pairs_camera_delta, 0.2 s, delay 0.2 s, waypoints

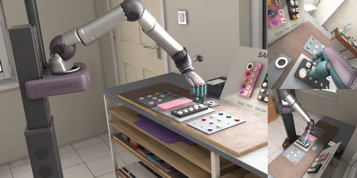R 303 50 1681, 10 95 29, 49 20 -85, 13, tips 15 27 125, 16 67 126, 7 43 74, -10 40 66, -21 39 60. Base. Camera 639, -10 -95 -29

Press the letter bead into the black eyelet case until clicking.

position x=-2 y=-1 z=+4 rotation rx=+0.0 ry=+0.5 rz=+0.1 grip=-1 thumb thumb_x=+0 thumb_y=+0 thumb_z=+0 index index_x=+0 index_y=-1 index_z=+0 middle middle_x=+0 middle_y=+1 middle_z=+1 ring ring_x=+0 ring_y=+1 ring_z=-1 little little_x=+0 little_y=+0 little_z=+0 | base forward=+0 left=+0 turn_left=+0.0
